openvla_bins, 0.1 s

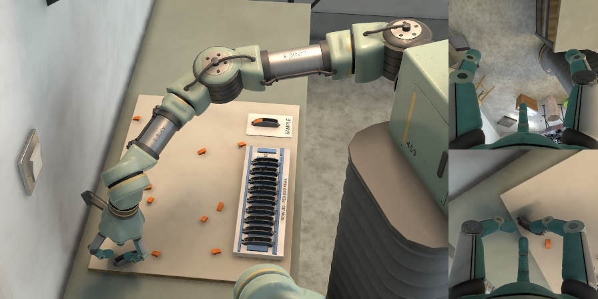R -223 219 1536, -16 68 71, 87 -25 43, 26, tips 0 -21 132, 18 10 132, -18 11 133. L 57 354 1065, 1 70 71, -31 -68 67, 142, tips 0 82 147, 71 -41 147, -71 -41 147. Base. Camera 2113, -1 -70 -71

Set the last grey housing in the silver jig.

127 127 129 128 128 128 47 128 128 128 128 128 128 128 128 128 128 128 128 128 128 128 255 128 128 128 128 128 128 128 128 128 128 128 128
